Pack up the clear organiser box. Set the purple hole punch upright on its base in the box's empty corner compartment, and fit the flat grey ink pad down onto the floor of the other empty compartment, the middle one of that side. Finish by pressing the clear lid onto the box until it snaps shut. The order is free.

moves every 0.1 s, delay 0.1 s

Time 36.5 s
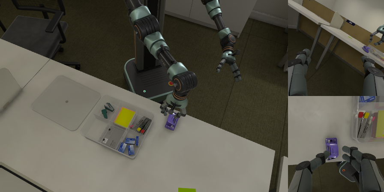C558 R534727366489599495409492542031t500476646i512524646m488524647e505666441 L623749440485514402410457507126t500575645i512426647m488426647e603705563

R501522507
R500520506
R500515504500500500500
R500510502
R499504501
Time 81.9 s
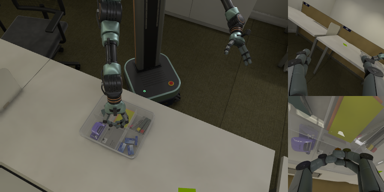C558 R471734354500592461600503508000t500493626i512501625m488503629e465653449 L623713441486514402410457507126t500575645i512426647m488426647e603670563

R498503504t500486512i500517514m500515510
R499486503t500465518i500540522m500536516
R500469503499500500500t500455516i500554520m500548514
R501458510498500500500t500458508i500547512m500538507
R501455518t500476501i500536500m500525501
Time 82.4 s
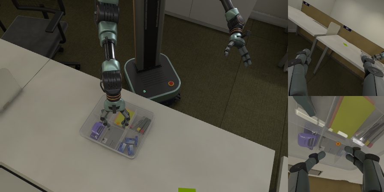C558 R471727354500593462600503508066t500457645i512539647m488540647e462657454 L623714440486515402410457507126t500575645i512426647m488426647e603670563

R500458526t500490500i500514499m500512500
R499462528t500497500i500505500
R499469526i500498500
R499475522
R499481517
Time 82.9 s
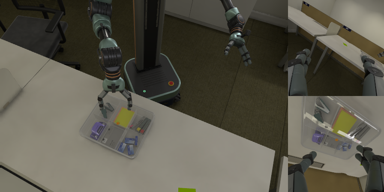C558 R471707367500592461600503508101t500441646i512559647m488558647e452663465 L623714440485514402410457507126t500575645i512426647m488426647e603670563

R500486513
R500491508
R499495504
R499498502
hold
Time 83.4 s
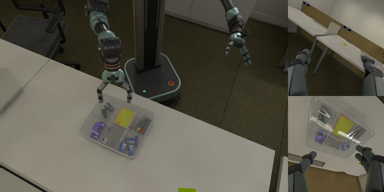C558 R471702371500592461600503508101t500440646i512558647m488558647e447663469 L623714440486514402410457507126t500575645i512426647m488426647e603670563

hold
hold
hold
hold
hold
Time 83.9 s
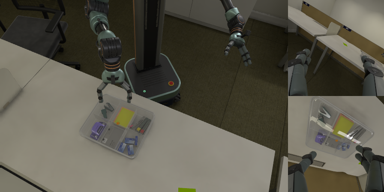C558 R471702371500592461600503508101t500441646i512558647m488558647e447663469 L623714440486514402410457507126t500575645i512426647m488426647e603670563

hold
hold
hold
hold
hold
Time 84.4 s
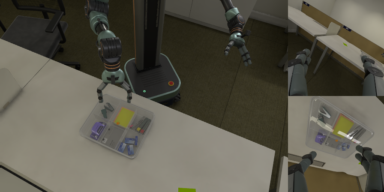C558 R471702371500592461600503508101t500441646i512558647m488558647e447663469 L623714440486514402410457507126t500575645i512426647m488426647e603670563

done
